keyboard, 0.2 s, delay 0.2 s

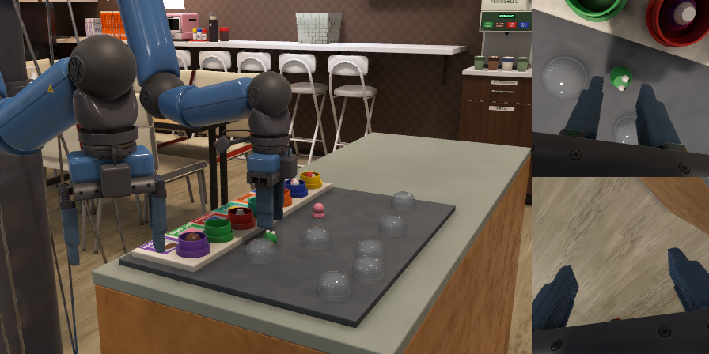R -189 286 702, 0 100 0, 93 0 38, 94. L 6 361 1022, 0 100 0, 39 0 92, 36. Base. Camera 1226, 0 27 96, 100 1 0

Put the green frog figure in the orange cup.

L> f14
